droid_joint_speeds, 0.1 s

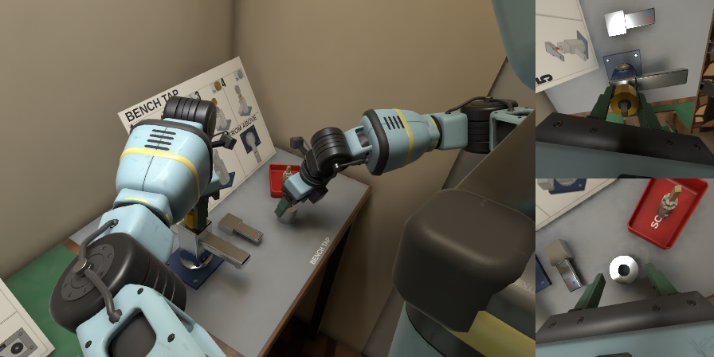R joints 65 50 -81 104 -132 68 61, 474 -259 52, 35 0 -94, -2 -100 0, 72. L joints 74 -1 -66 58 58 -97 133, 519 -13 137, 0 0 -100, -99 17 0, 42. Torso joints 519. Base. Camera 79 288 654, 52 -59 -62, -70 -71 9

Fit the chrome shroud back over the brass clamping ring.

[-0.08, -0.13, -0.04, -0.29, -0.06, -0.18, -0.07, 0.35, 0.16, 0.06, -0.34, -0.01, 0.34, 0.19, -1.96, 0.71, 0.000, 0.000, 0.000, 0.00]
